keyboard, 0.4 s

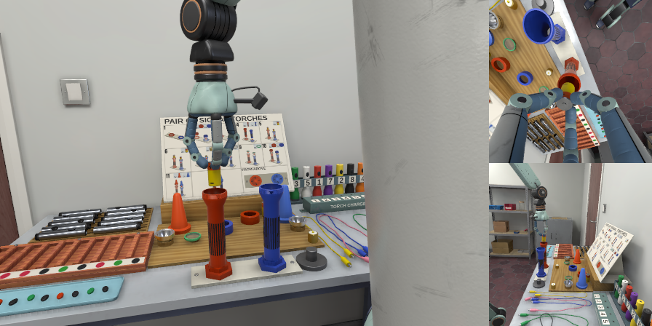R -61 106 553, -1 100 5, -70 3 -71, 17, tips 0 -21 146, 7 4 145, -17 11 146. Base. Camera 351, -1 19 98, 100 3 0

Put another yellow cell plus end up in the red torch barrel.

> f2 s2 i2 j1 x15 index 1 0 1
